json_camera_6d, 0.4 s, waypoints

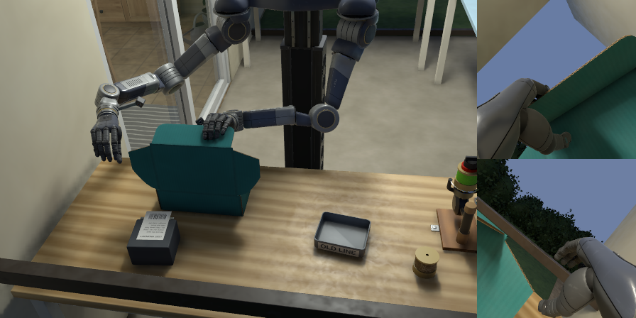R -349 -4 1374, 19 98 -8, 7 -10 -99, 73, tips 15 3 124, 21 91 125, 4 90 125, -12 91 122, -28 91 108. L -84 -47 1383, -18 75 -64, 12 66 74, 45, tips 15 -16 124, 21 -76 126, 4 -76 125, -12 -77 121, -27 -79 109. Camera 1030, -9 -79 -60
{"right": {"position": [-0.349, -0.004, 1.374], "rotation": [0.980, -0.178, 0.091, 0.075, -0.098, -0.992], "gripper": 0.073, "thumb": [0.015, 0.003, 0.124], "index": [0.021, 0.091, 0.125], "middle": [0.004, 0.090, 0.125], "ring": [-0.012, 0.091, 0.122], "little": [-0.028, 0.091, 0.108]}, "left": {"position": [-0.084, -0.047, 1.383], "rotation": [-0.975, -0.058, 0.212, 0.122, 0.659, 0.742], "gripper": 0.045, "thumb": [0.015, -0.016, 0.124], "index": [0.021, -0.076, 0.126], "middle": [0.004, -0.076, 0.125], "ring": [-0.012, -0.077, 0.121], "little": [-0.027, -0.079, 0.109]}}

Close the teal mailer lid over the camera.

{"right": {"position": [-0.349, -0.004, 1.374], "rotation": [0.980, -0.178, 0.091, 0.075, -0.098, -0.992], "gripper": 0.073, "thumb": [0.015, 0.003, 0.124], "index": [0.021, 0.091, 0.125], "middle": [0.004, 0.090, 0.125], "ring": [-0.012, 0.091, 0.122], "little": [-0.028, 0.092, 0.108]}, "left": {"position": [-0.075, -0.097, 1.385], "rotation": [-0.976, -0.055, 0.212, 0.165, 0.454, 0.875], "gripper": 0.045, "thumb": [0.015, -0.016, 0.124], "index": [0.021, -0.077, 0.126], "middle": [0.004, -0.077, 0.125], "ring": [-0.012, -0.077, 0.122], "little": [-0.027, -0.080, 0.109]}}
